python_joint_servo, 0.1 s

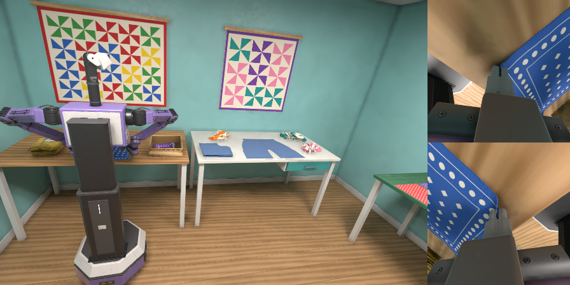R joints 85 52 39 135 -3 54 -28, 309 -129 24, 34 31 -89, -65 -60 -46, 2. L joints 81 76 45 133 15 38 -59, 324 207 22, 31 -33 -89, 60 -65 46, 2. Torso joints 833. Base. Camera -1328 -384 881, 89 -25 -39, -23 -97 9
right.servo_j([1.480, 0.908, 0.685, 2.351, -0.052, 0.937, -0.487])
right.gripper.move(0.002)
left.servo_j([1.422, 1.318, 0.781, 2.313, 0.265, 0.655, -1.028])
left.gripper.move(0.002)
torso.move(0.833)
base.move(0.000, 0.000, 0.000)

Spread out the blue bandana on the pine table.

right.servo_j([1.451, 0.920, 0.677, 2.364, -0.114, 0.953, -0.468])
right.gripper.move(0.000)
left.servo_j([1.395, 1.344, 0.774, 2.327, 0.206, 0.638, -0.998])
left.gripper.move(0.006)
